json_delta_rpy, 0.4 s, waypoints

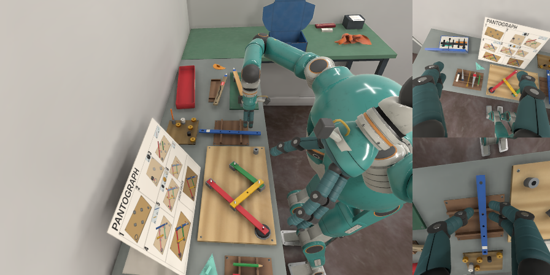R 349 -217 82, 0 1 -100, 16 99 0, 26, tips 0 -22 145, 12 21 147, -12 21 146. L 378 376 435, 68 -2 -73, 3 -100 6, 126, tips 0 75 145, 12 -74 147, -12 -74 147. Base. Camera 505 652 809, 3 -73 -68, -100 2 -6

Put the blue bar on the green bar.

{"right": {"position": {"x": 0.5, "y": 2.6, "z": -53.9}, "rotation": {"roll": -0.1, "pitch": 0.0, "yaw": 0.4}, "grip": 0.21, "thumb": {"thumb_x": 0.0, "thumb_y": -0.1, "thumb_z": 0.0}, "index": {"index_x": 0.0, "index_y": 0.1, "index_z": 0.0}, "middle": {"middle_x": 0.0, "middle_y": 0.1, "middle_z": -0.1}}, "left": {"position": {"x": 0.0, "y": 0.1, "z": -0.1}}}
